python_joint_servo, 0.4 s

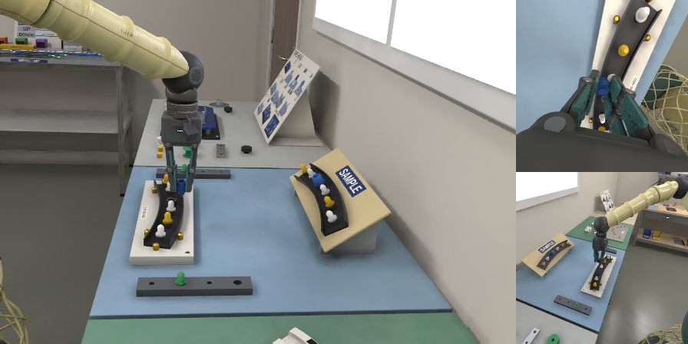R joints 124 17 53 98 -58 -65 -45, 737 26 965, 1 -1 -100, -95 -30 0, 20. Torso joints 572. Camera 1125 -989 1391, -20 92 -35, 97 23 6
arm.servo_j([2.168, 0.297, 0.924, 1.703, -1.013, -1.127, -0.787])
arm.gripper.move(0.020)
torso.move(0.572)

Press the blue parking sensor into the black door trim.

arm.servo_j([2.165, 0.242, 0.935, 1.759, -1.020, -1.076, -0.690])
arm.gripper.move(0.011)
